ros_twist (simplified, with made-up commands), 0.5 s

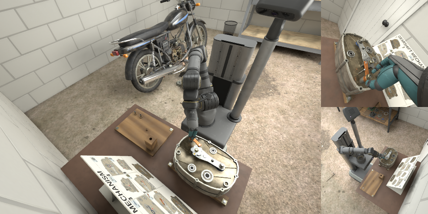R 361 59 148, 4 4 -100, 85 53 5, 13, tips 13 21 104, 13 58 105, 6 36 62. Base. Camera 700 189 695, -52 -44 -73, -60 79 -6

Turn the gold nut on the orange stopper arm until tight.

twist: {linear: {x: 0.003, y: 0.002, z: -0.008}, angular: {x: 0.01, y: 0.00, z: 1.40}}
gripper: {position: 0.008}
thumb: {thumb_x: 0.000, thumb_y: 0.010, thumb_z: 0.000}
index: {index_x: 0.000, index_y: -0.007, index_z: 0.000}
middle: {middle_x: 0.000, middle_y: 0.000, middle_z: 0.000}
cmd_vel: {linear: {x: 0.000, y: 0.000}, angular: {z: 0.000}}
